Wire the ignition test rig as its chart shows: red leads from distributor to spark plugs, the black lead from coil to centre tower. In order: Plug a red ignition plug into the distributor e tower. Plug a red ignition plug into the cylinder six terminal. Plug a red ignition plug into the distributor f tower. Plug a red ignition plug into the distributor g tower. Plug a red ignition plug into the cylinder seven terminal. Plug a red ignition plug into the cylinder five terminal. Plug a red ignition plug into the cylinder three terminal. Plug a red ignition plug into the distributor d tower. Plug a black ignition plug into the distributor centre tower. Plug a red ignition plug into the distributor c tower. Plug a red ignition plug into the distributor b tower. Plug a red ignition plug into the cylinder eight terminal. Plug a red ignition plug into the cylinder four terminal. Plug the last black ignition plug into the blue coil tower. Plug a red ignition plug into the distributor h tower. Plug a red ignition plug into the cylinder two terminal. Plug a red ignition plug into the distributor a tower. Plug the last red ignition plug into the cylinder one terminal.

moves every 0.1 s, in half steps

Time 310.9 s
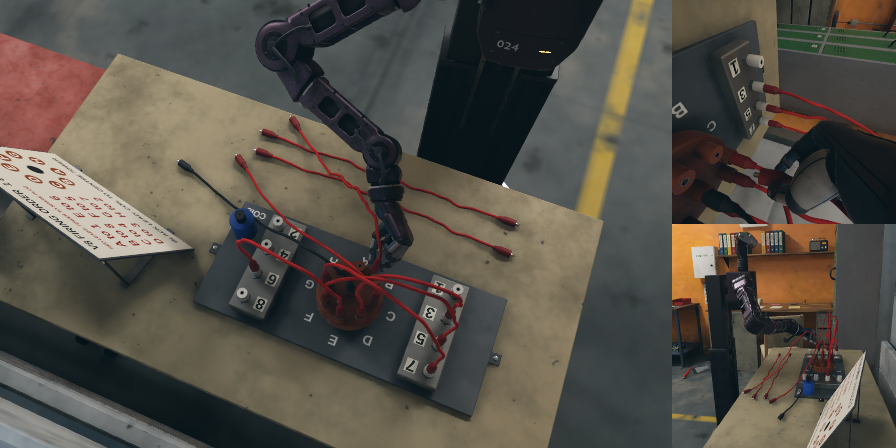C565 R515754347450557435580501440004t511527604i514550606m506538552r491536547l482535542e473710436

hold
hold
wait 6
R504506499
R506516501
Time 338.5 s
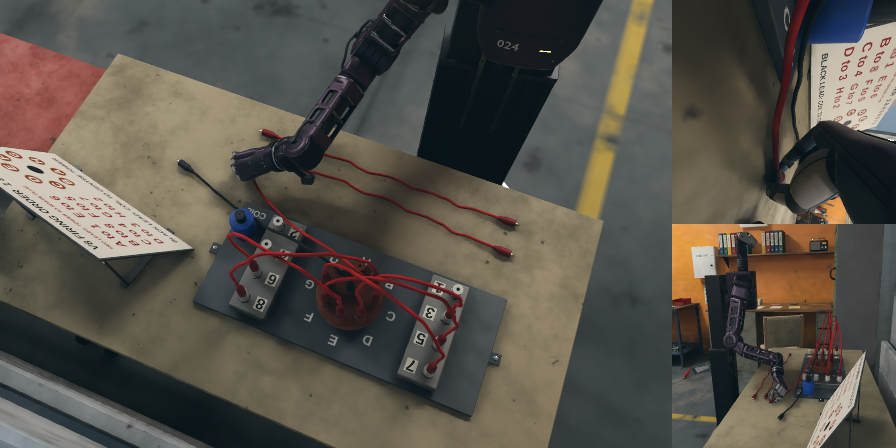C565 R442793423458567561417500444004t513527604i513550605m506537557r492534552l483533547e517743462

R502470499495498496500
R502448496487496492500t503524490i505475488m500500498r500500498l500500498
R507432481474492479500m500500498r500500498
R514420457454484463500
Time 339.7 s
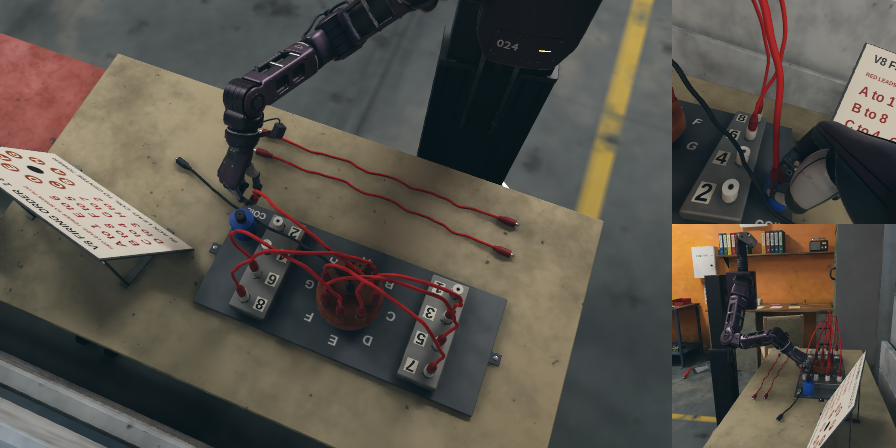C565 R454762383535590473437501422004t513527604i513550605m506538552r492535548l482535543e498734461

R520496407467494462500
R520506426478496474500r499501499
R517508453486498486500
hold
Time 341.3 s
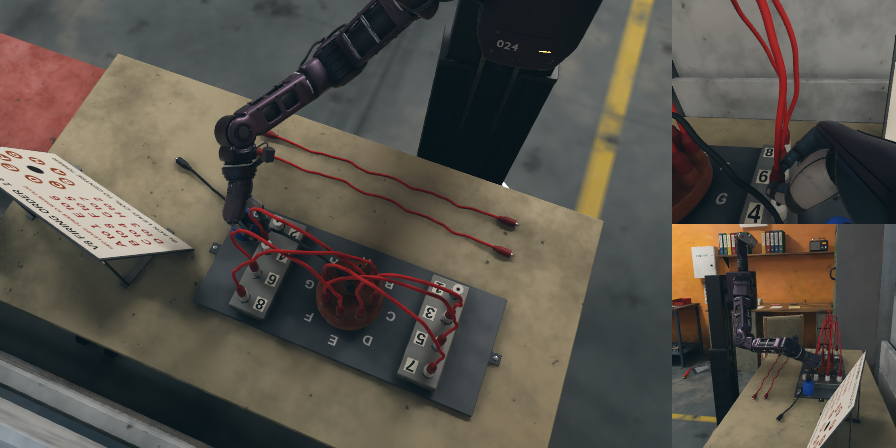C565 R459765367552575460441499420004t513527604i513550605m506538552r491536547l482535543e498736449

R503522501501500504500
R503518501
R503516501t503525489i505474487
R502514499
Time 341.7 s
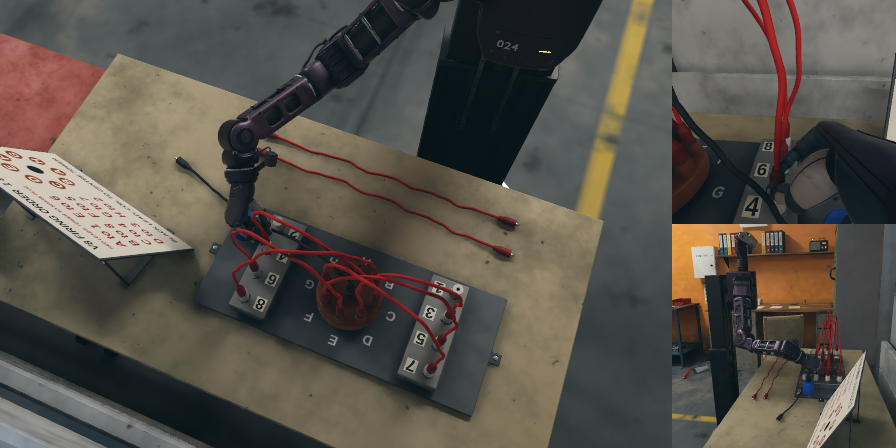C565 R459769367551576460441498420004t513527604i513550605m506538552r491536547l482535543e499737449

R502508499
hold
hold
hold
hold
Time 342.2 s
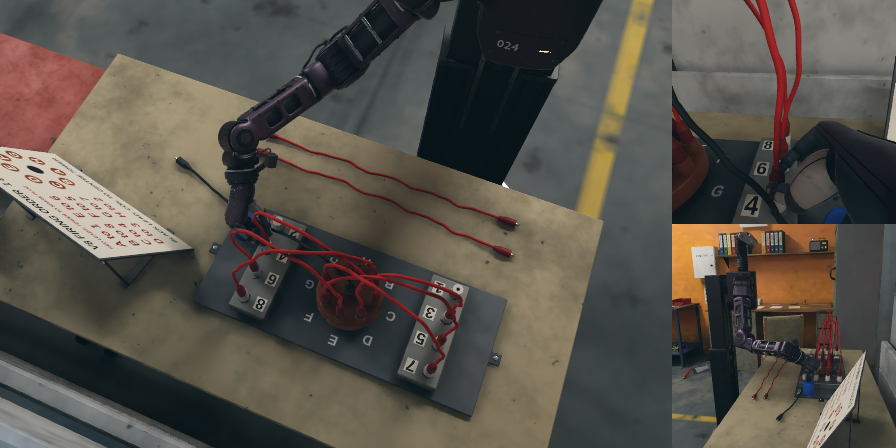C565 R459770367551576460441498420004t513527604i514550605m506538552r491536547l482535543e499737448

R502504499t504532484i507468481
R503508501501500497500t504533483i507467480
R503514501t504534483i507466480
R504520502
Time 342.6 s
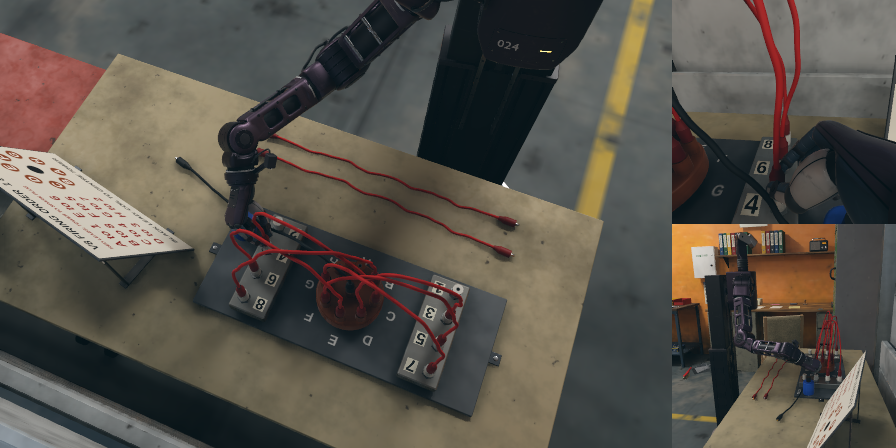C565 R459771367552576460440498420004t514528604i513550605m506538552r491536547l482535543e499737448

R505524504
R507526503
R507528503
R507522503t503533482i507464478
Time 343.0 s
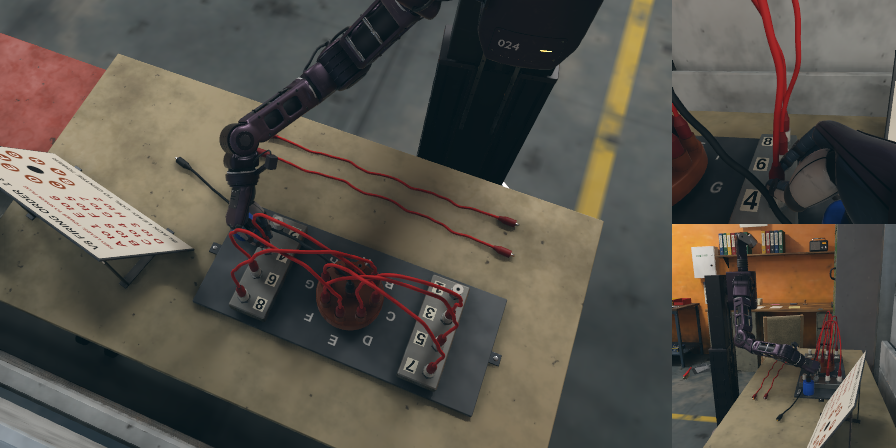C565 R459773368551575459440497420003t515529604i514551606m506538552r491536547l482535543e500737447

R507522503
hold
hold
hold
R503508498t501529485i506466481m500500501r500500501l500500501
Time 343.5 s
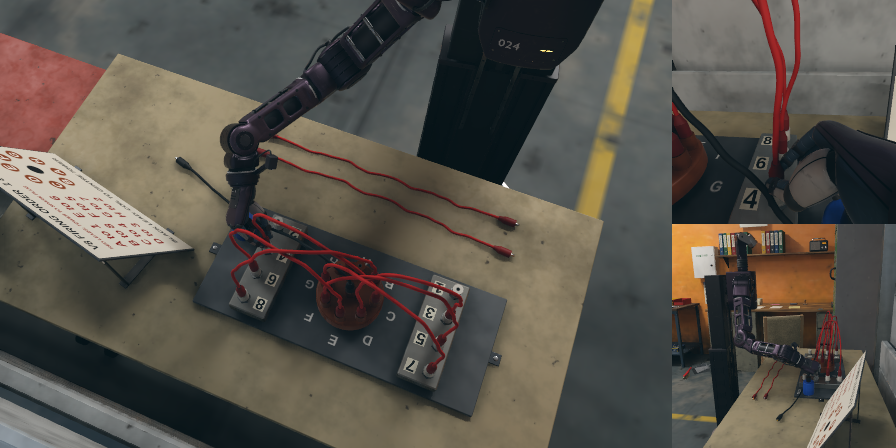C565 R459773368552575459440497420003t516529603i514552606m506538552r491536547l482535543e500737447

R501498494t499515494i503480492m500499504r501498502l501499503
R500498493t497499500i500498498m500497507r500499505l501498505
R501498494t496493501i496506499m500500506r500499507l501498505
R497492499t496493500i493507499m499500505l500499502
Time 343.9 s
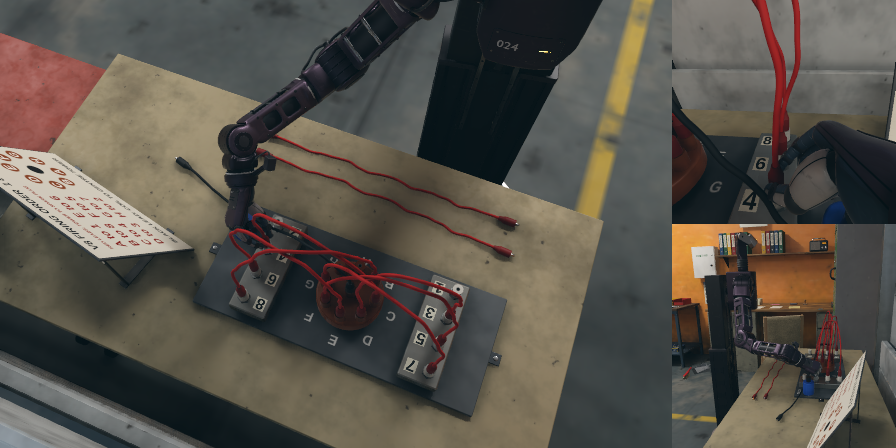C565 R459772367552576461441499420009t514524604i514554605m506536559r491534553l482533548e499737447

R492488506t497494500i496506500m499501504r500500504l500500501
R485482510t499498500i499502500m500500502l500500501
R477476513501500502500m500500501r500500501
R468468517506500508500t501501500l500500501
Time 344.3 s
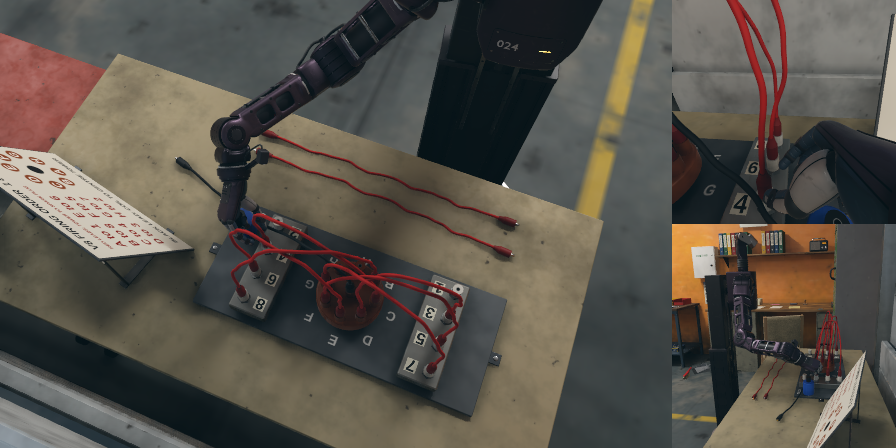C565 R455769369551577461441499420014t512520604i512558605m505536562r492534556l482533549e497735448

R460464522511500517500l500500501
R451466538518502531500
R443472552525502541500
R447482562531502547500
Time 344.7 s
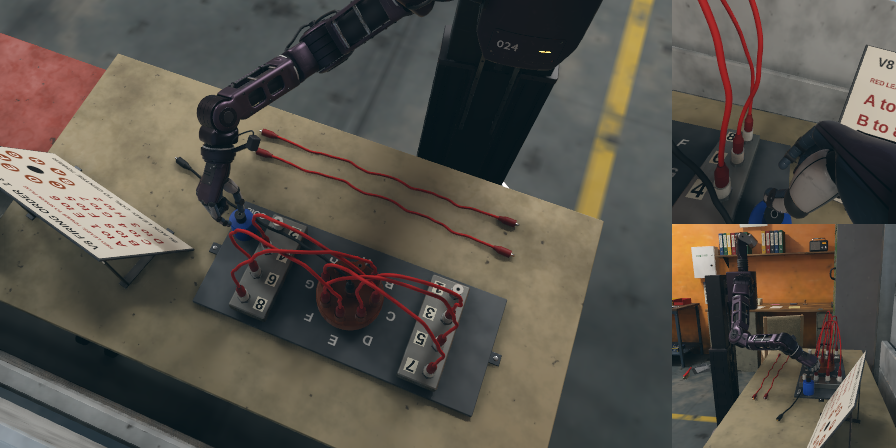C565 R443763378532591472440496420014t513521604i512558605m505536562r492534556l482533550e491731454

R453492563534502547500
R462504562534502547500e499490539
R463510561534502547500e505494533
R467516558536502546500
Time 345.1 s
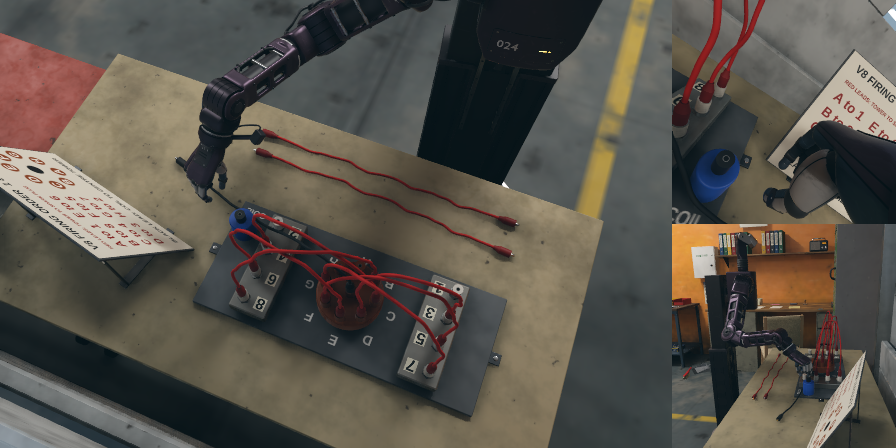C565 R433764391499600494440495420014t513521604i512558605m505536562r492534556l482533550e490728462

R467518558536502546500
R467522558537502545500
R467526558537504545500
R464530558539504544500
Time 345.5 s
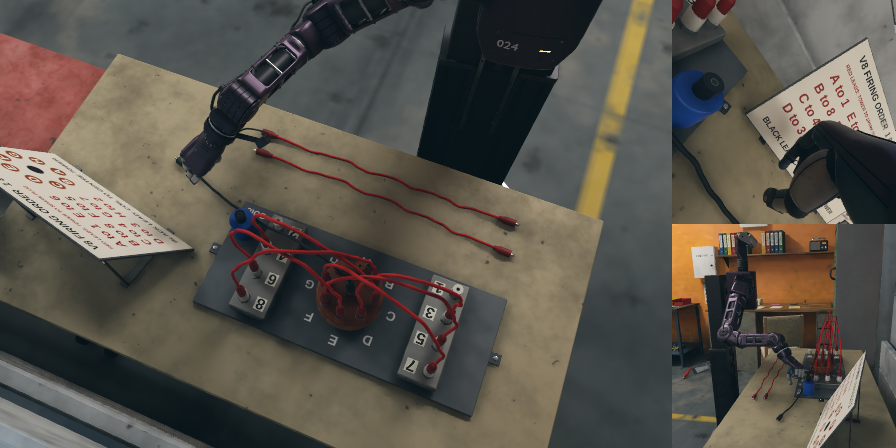C565 R425769404468593519440496420014t513521604i512558605m505536562r492534556l482533550e493728467

R463536556539504544500
R460540556539504541500
R457544555534504537500
R465538548525504527500
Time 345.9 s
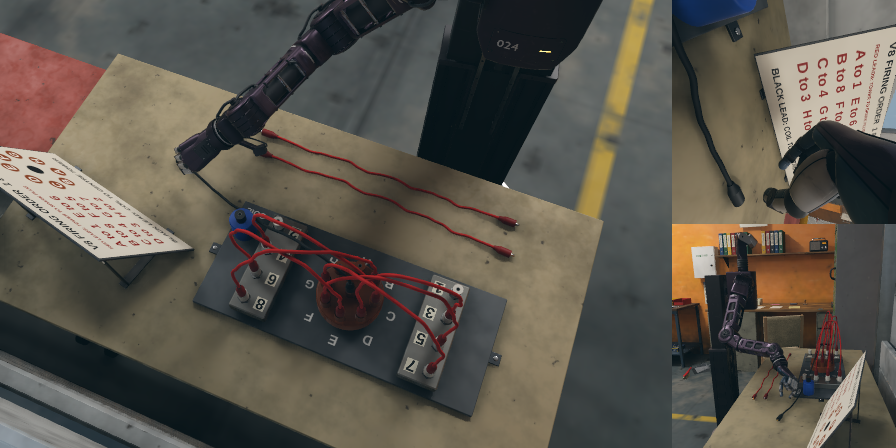C565 R415776416446574541439499421014t513521604i512558605m505536562r492534556l482533550e497731466

R472528538517502518500
R486514522510502508500
hold
hold
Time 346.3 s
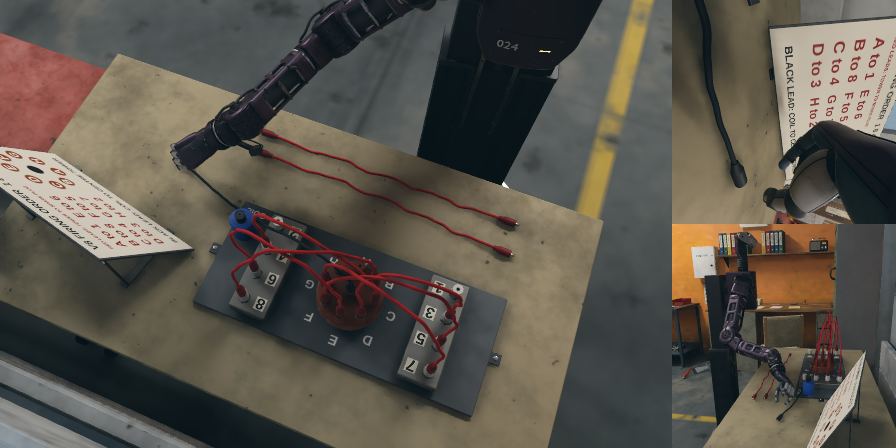C565 R412779420443568546438501422014t513521604i512558605m505536562r492534556l482533550e497732465

R502500499
hold
R498508501t500499500i500501500
R493522504499500503500
R492536506
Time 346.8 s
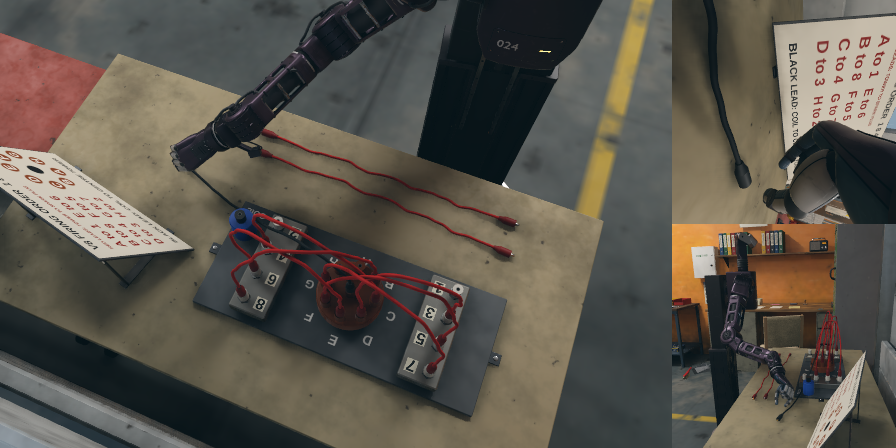C565 R411781421443568546438500422014t513520604i512559605m505536562r492534556l482533550e498733464

R490544507501502504500t500499500
R492544506
R495542503
R498532501
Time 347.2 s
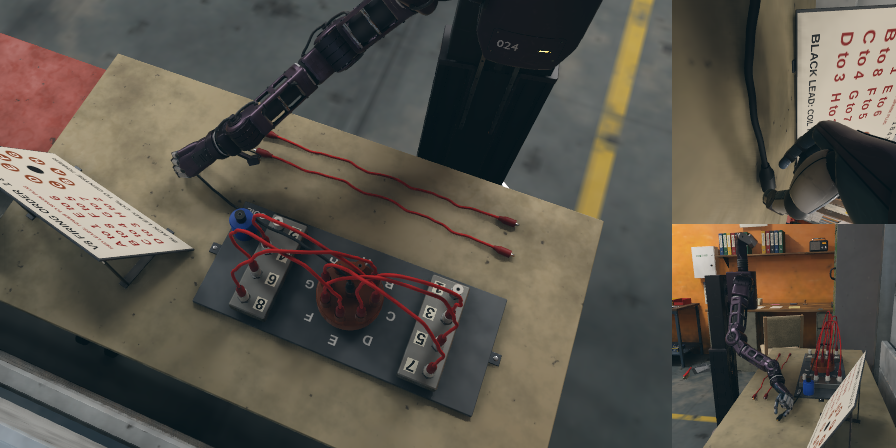C565 R409790422442567547437499422015t513519604i512559605m505536562r492534556l482533550e499735458

R501522502
R501512502
hold
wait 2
Rt500505500i500496500
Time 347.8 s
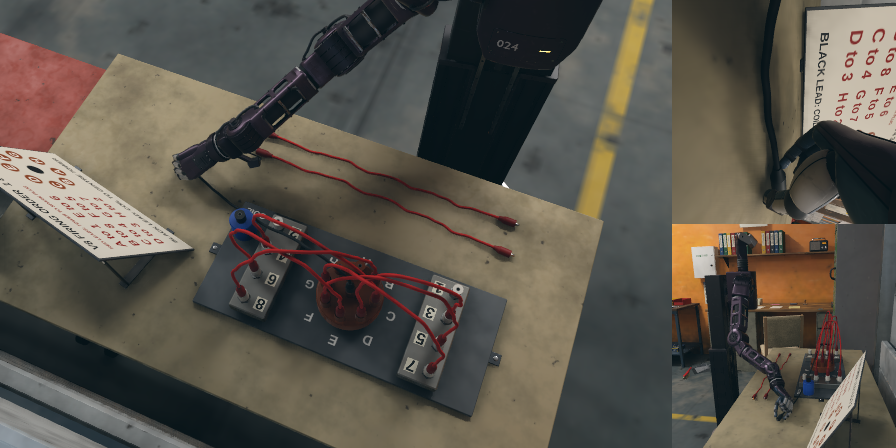C565 R409793422442567546437499422015t513519604i512559605m505536562r492534556l482533550e499736456

hold
Ri500496500
Rt500504500i500496500
Ri500496500
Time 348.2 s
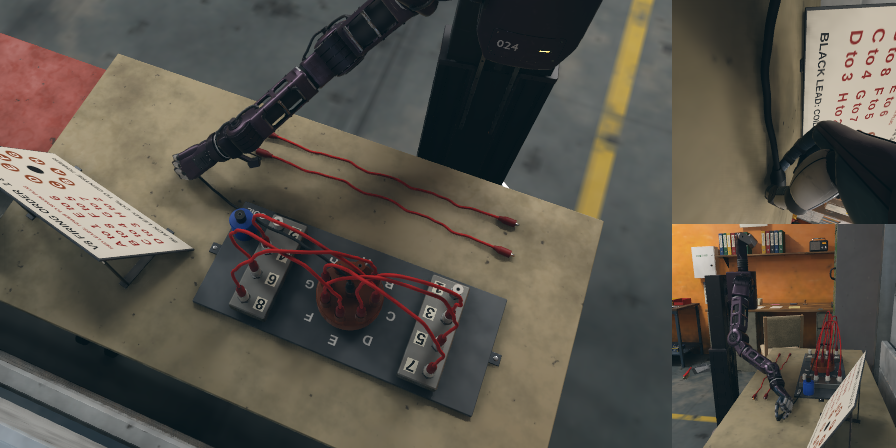C565 R409793422442567546437499422008t513525604i513554605m505536562r492534556l482533550e499736456

Rt500503500i501496500
R502498499t500499500i500499500
Rt501510497i502490497m500500499r500500499l501500499
Rt502518494i503483494m500500497r500500497l501500498
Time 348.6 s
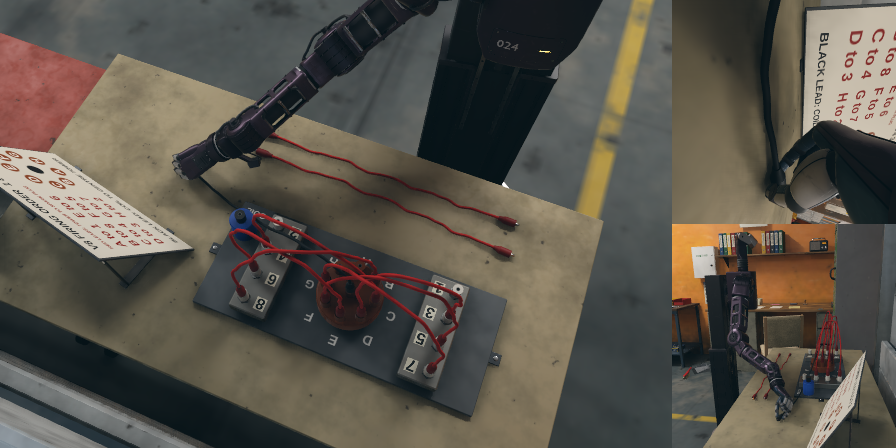C565 R409793422442567546437499422005t513526604i513552605m505536562r492534556l482533550e499736456

Rt501515495i502487495
Rt501515495i501486495m500500497l501500498
Ri501485494m500500497r500500498l500500498
R502494499t502515495r500500498
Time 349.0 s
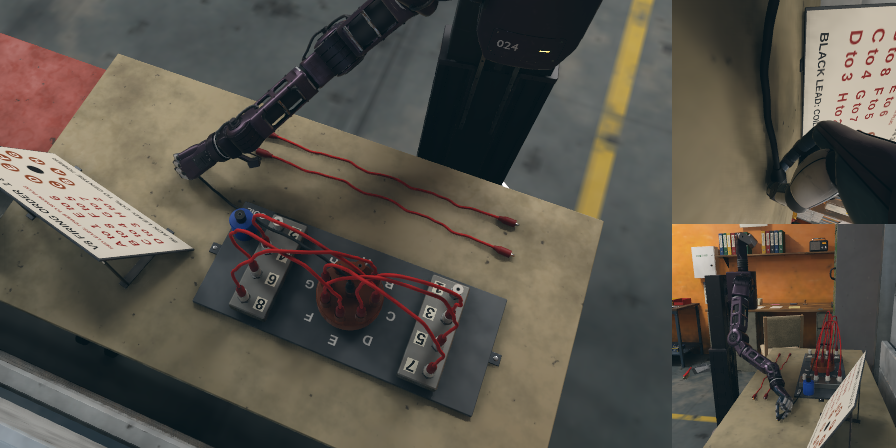C565 R409793422442567546437499422004t513527604i513551605m505537558r492534553l483533547e499736456

R500486500t502516494i503484494m500500497r500500498l500500498
R502470499497500495500t502517494r500500498
R507450496489502488500m500500498r500500498l500501498
R514432486478504478500t502517494i503483493m500500498r500500498
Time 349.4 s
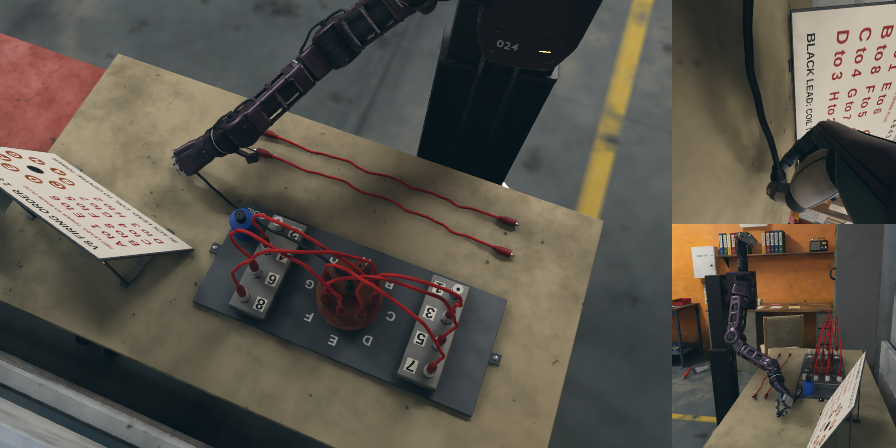C565 R409787422445570545437499423004t513527604i514551605m505537555r492534550l482533545e497733460

R524422474468508471500t502520493i503480492r500501498
R533420463460508462500t503522491i503478490m500501498l500501499
R539430457456508460500t504524489i503476488r500501499
R540442456455508458500r500501499l500501499
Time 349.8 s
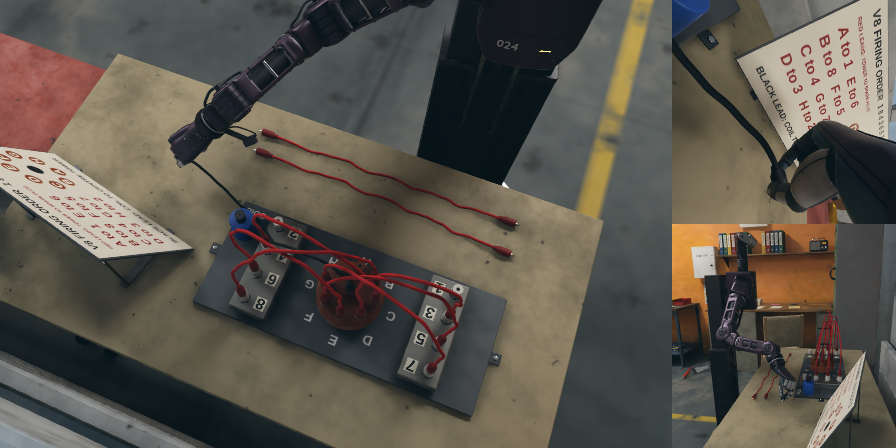C565 R416773415466590527432496427003t512528604i514551605m505538553r492535548l482535543e493727469

R540454459456508460500
R540460459456508460500
R540466459456508460500
R542470458456508460500
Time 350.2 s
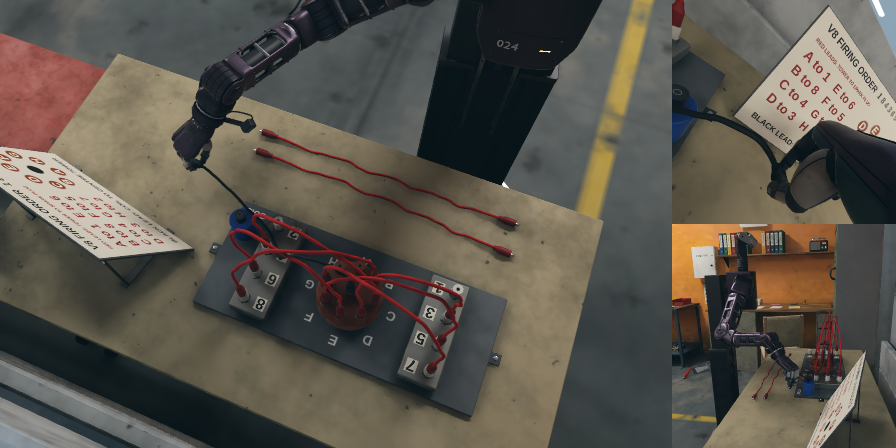C565 R425765406494600499427495432003t513528604i513551605m505538553r492535548l482535543e492726470

R542474458457508461500
R541476453457508461500
R545478448454510461500
R549482443456508460500
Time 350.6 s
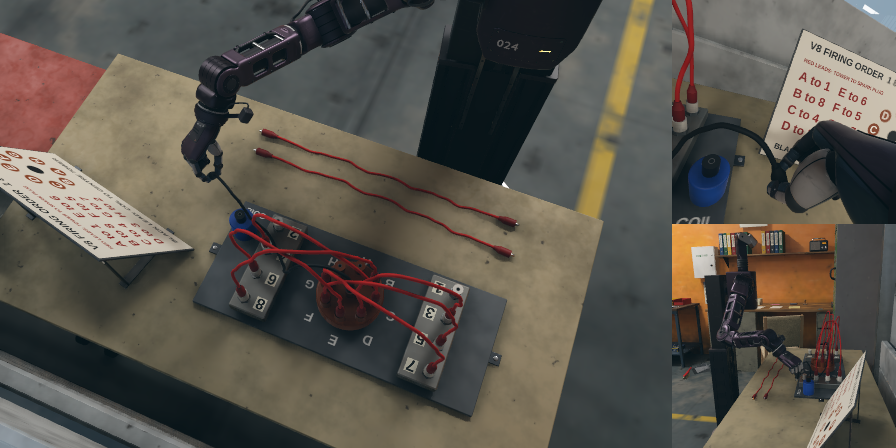C565 R434760396520593469422496438003t513528604i513551605m505538553r492535548l482535543e495729467

R552486437458508463500
R547490437466506470500
R538492446477504480500
R525494462485502488500
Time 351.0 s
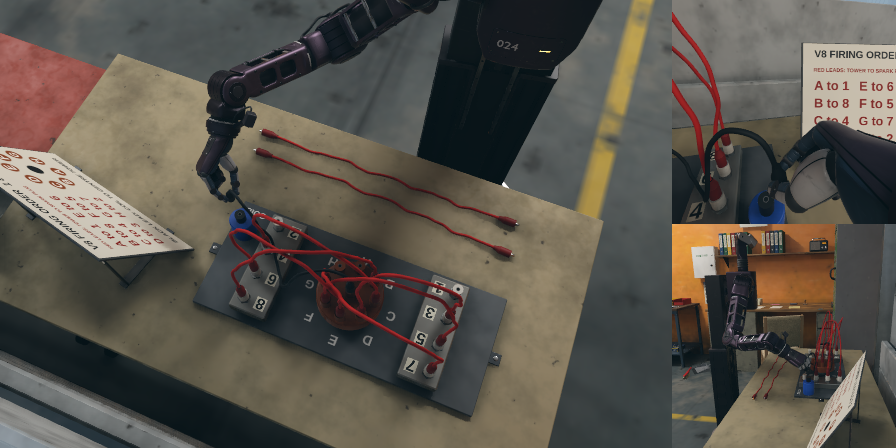C565 R444758384537577448419500442003t513528604i513551605m505538553r492535548l482535543e499734461

R513498479
hold
hold
hold
hold
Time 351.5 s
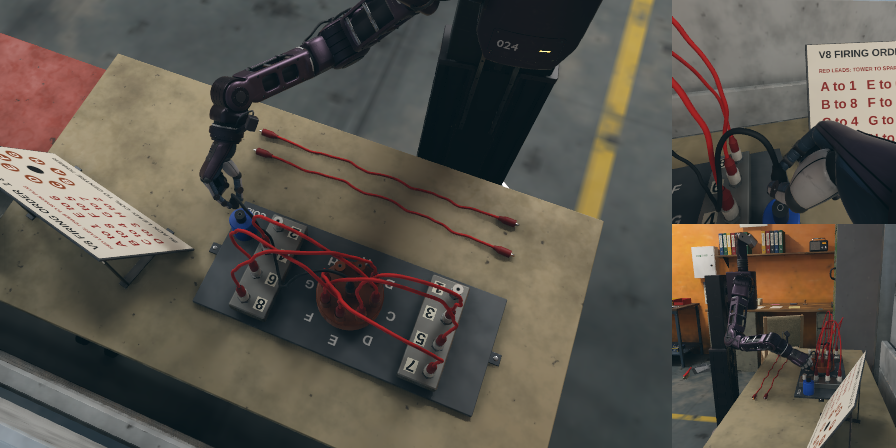C565 R445757381539574445418499442003t513528604i513551605m505538553r492535548l482535543e500735460

R503506501498500497500
R503514501494500494500
R503522501490500492500
R503524501490500492500
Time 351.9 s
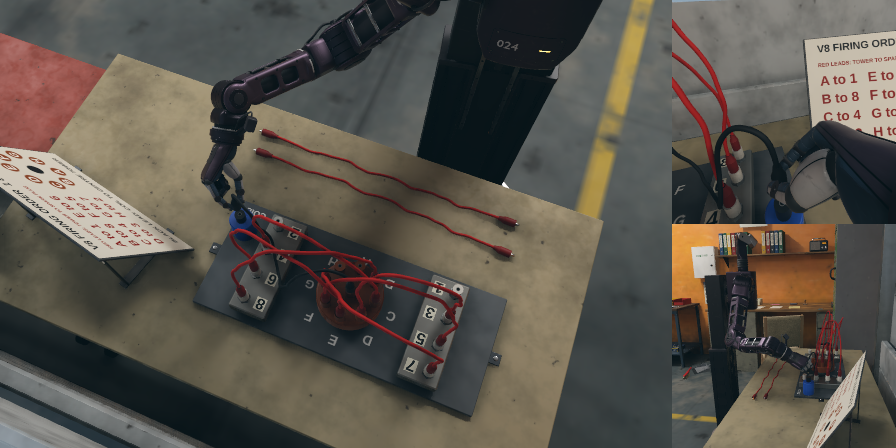C565 R446760382542570442419500442003t513528604i513551605m505538553r492535548l482535543e501736459

R504524499
R503520501498500497500
R502516499
R502514499
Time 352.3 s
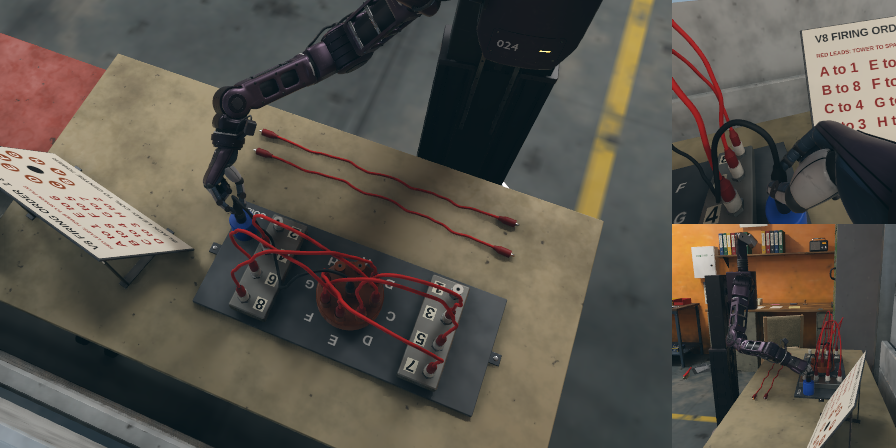C565 R446764382544567440419501442003t513528604i513551605m505538553r492535548l482535543e502737458

hold
hold
hold
R503504498504500502500t505530485i506470484r500501499
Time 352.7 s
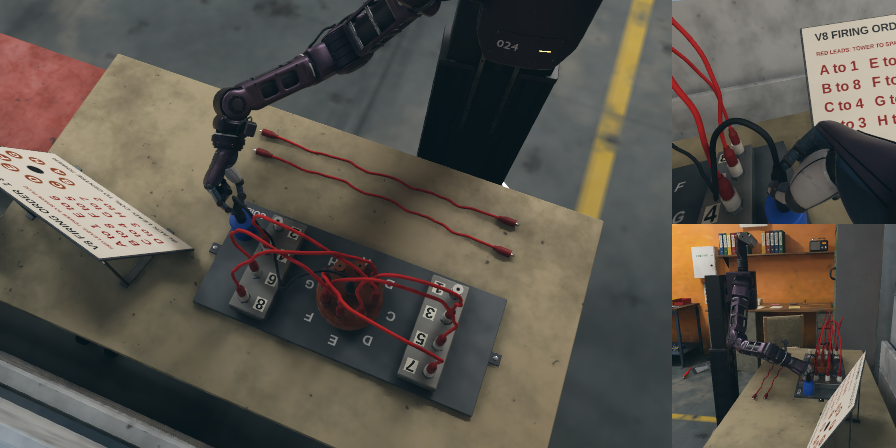C565 R446765382543568440419501442003t513528604i513551605m505538553r492535547l482535543e502737457

R503508498507500503500t506532483i507469482
R504514499507500503500
R507520500i507468481
R508524502
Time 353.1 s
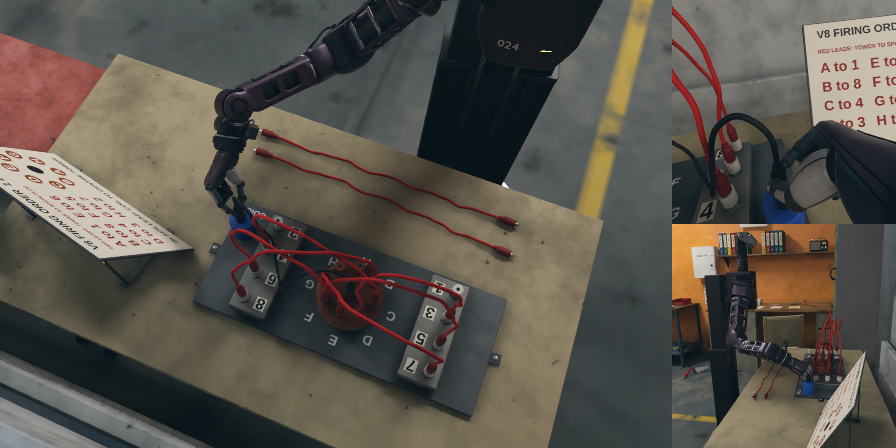C565 R446766382542570442418501442003t515529604i513551605m505538553r492536547l482535543e502737457

R508526502
R507526503
R507522503t501531484
R508518502503500498500
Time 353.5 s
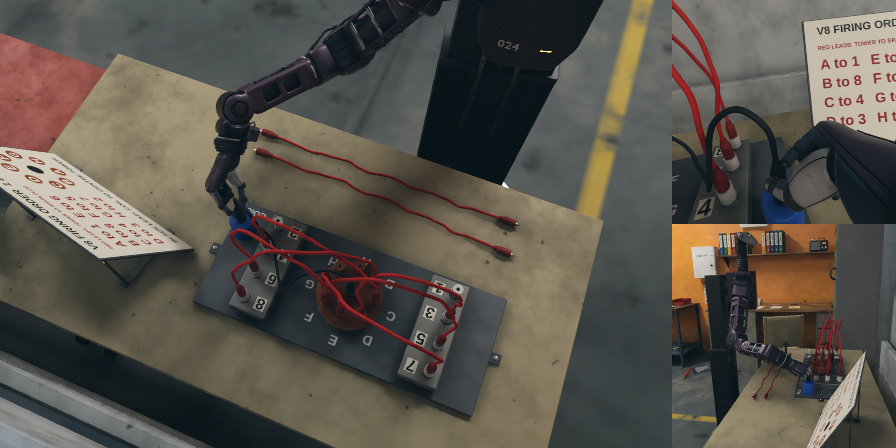C565 R446768382542570442418500442002t517529603i513551605m505538553r492536547l482535543e502737457

R508518502
hold
hold
Re494494513
Re475476538
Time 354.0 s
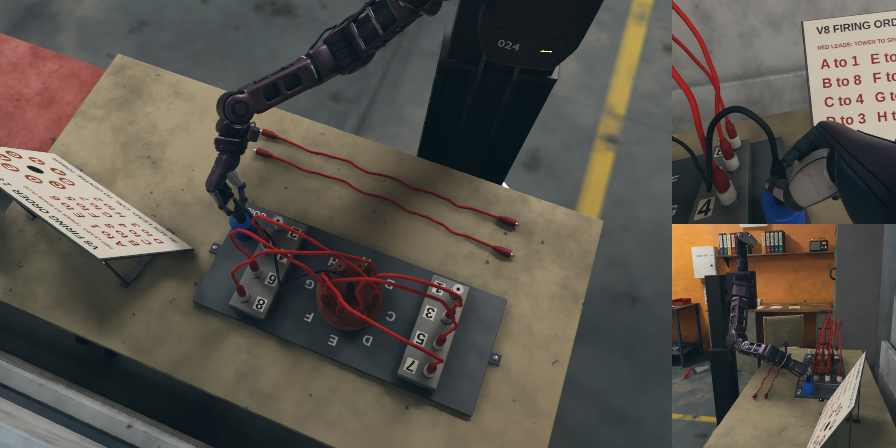C565 R446768382542570442418500442002t517530603i513551605m505538553r492536547l482535543e502737458

Re459460554
Re452448554
Re449442546
Re450440536
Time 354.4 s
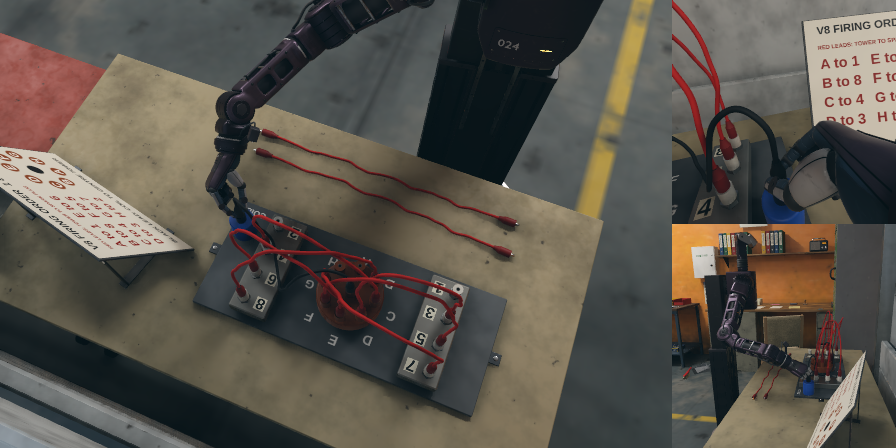C565 R446768382542570442418500442002t517530603i513551605m505538553r492536547l482535543e492727468

Re449438524
Re450438514
Re457444507
Re461452499
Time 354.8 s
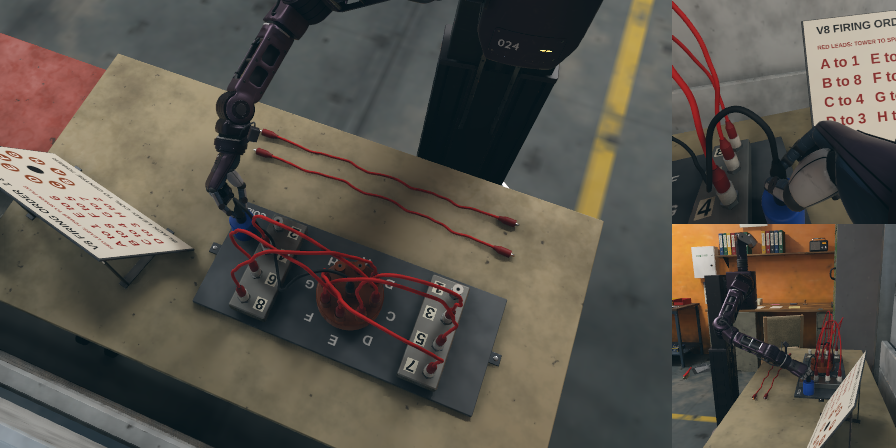C565 R446769382542570441418500442002t517530603i513551605m505538553r492536547l482535543e482714472

Rt500529485i506469483e468458495
R506510501t500515494i503484494e477466494
R503500501t500499500i499500500e482474495
R503496498t500498500i499502500e489482498
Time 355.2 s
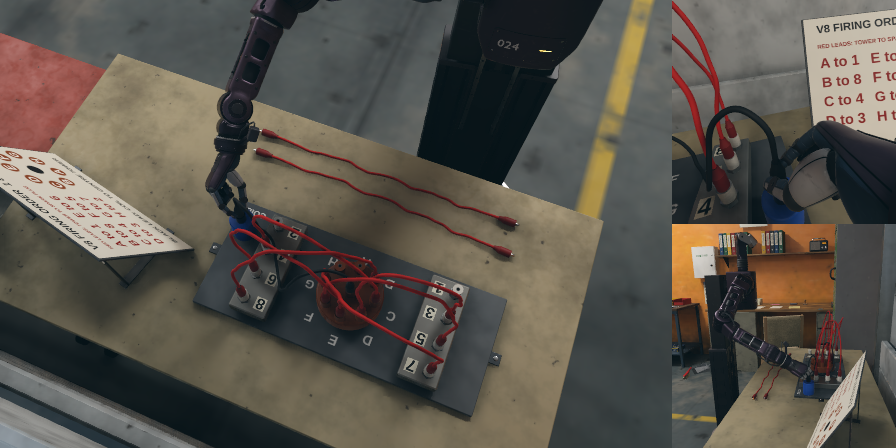C565 R446768382542570442418501442004t518529603i514553605m505538553r492536547l482535543e477707471

R502496496t500496500i499503500
R500494500t500497500i500503500
R496492508
R491488516t498497501i500501500m500499503r500500501l500500501
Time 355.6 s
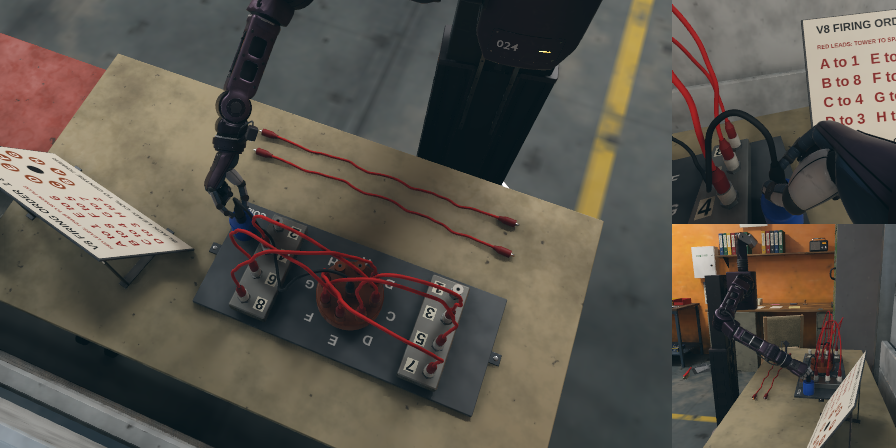C565 R445767382542570443418502442009t518525603i513557606m505538553r492536547l482535543e476705471

R487484523t497497501m500499506r500498505l500498504
R488478532500498500500t496497501m500499507r500499504l500499503
R496476544500496500500i499500500m500500505r500497504l501498505
R526478550497490499500t498499500m500500502r500498503
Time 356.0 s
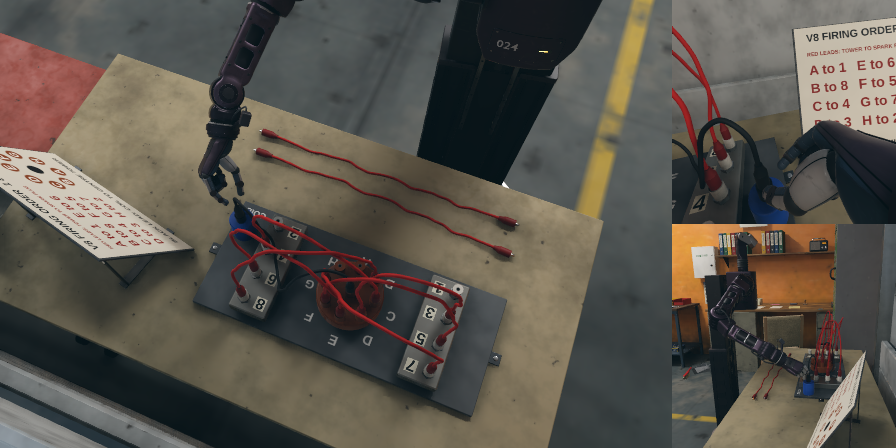C565 R443764389543570443419502441012t514522605i513557605m505536560r492534551l482534547e477703476

R565484550497482499500m500500502l501499503
R599496537498478501500r500500502e534492554
R621508515500476500500m500500502l500500501
R628518494500474500500
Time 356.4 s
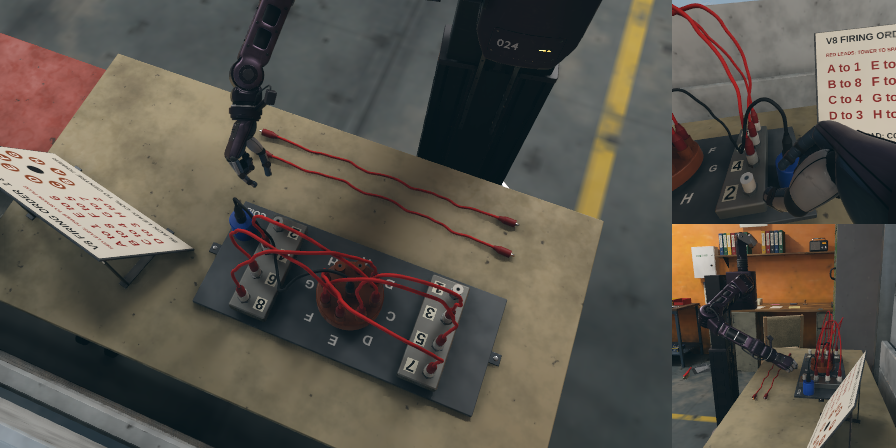C565 R460763397550570449428501431012t513521604i512557606m505536562r492533554l482532550e483701487

R630524478501476502500r500501501
R630526471502478503500
R631528465502480503500
R629526462501482504500
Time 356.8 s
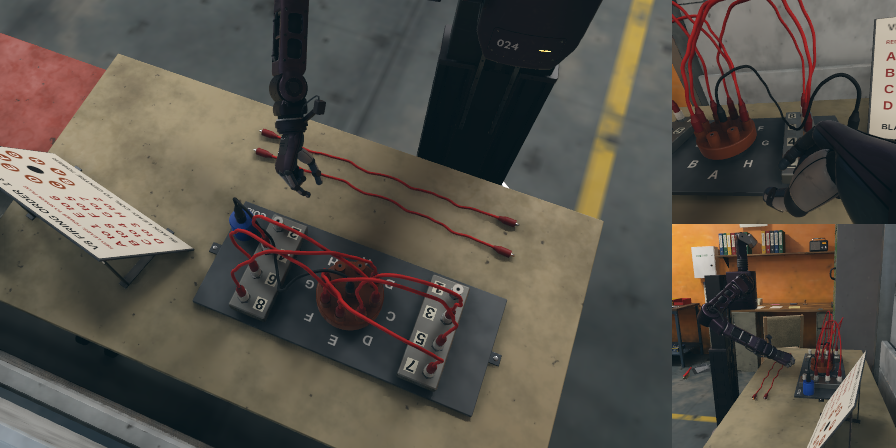C565 R486768393556571458439501421012t513521604i512557606m505536562r492534555l482533550e480699484

R624524465501484504500e440482410
R619524469503486505500e462508417
R621524472503488505500e488540436
R628522472504490507500e510564450
